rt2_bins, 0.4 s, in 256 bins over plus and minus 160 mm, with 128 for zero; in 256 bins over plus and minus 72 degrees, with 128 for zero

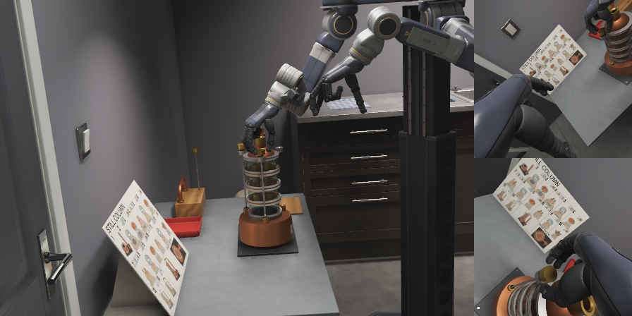R 514 -122 334, -1 0 -100, 95 -32 -1, 32, tips 15 23 124, 24 70 126, 6 71 125, -10 40 66, -22 39 60. L 513 230 491, 0 0 -100, -64 77 0, 96, tips 15 12 123, 24 -106 124, 6 -106 125, -10 -41 66, -21 -39 60. Base. Camera 1533 1309 753, -53 -81 -24, -83 56 -8

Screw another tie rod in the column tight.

0 129 127 128 128 128 213 169 128 128 128 128 128 128 128 128 128 128 128 128 128 128 128 128 128 128 128 128 128 0 128 128 128 128 128 128 128 128 128 128 128 128 128 128 128 128 128 128
